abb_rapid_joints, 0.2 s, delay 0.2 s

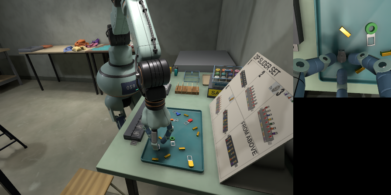R joints 17 50 79 3 45 -33, 555 -175 39, 0 0 -100, 97 24 0, 23, tips 0 -19 147, 17 10 147, -17 9 147. Torso joints 288. Base. Camera 878 -403 433, -75 46 -48, 56 82 -8
MoveAbsJ [16.8,49.7,79.1,2.9,44.6,-32.8], vmax, fine, tool0;
g_MoveTo 22.6;
Set_thumb [0.0,-19.2,146.8];
Set_index [16.9,9.8,146.8];
Set_middle [-16.6,9.4,146.6];
Set_torso [288.4];
Set_base [0.0,0.0,0.0];

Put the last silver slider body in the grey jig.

MoveAbsJ [16.9,50.1,78.7,2.9,44.5,-35.6], vmax, fine, tool0;
g_MoveTo 22.8;
Set_thumb [0.0,-19.3,146.7];
Set_index [16.7,9.8,147.1];
Set_middle [-15.9,9.6,147.0];
Set_base [-0.1,0.1,0.0];
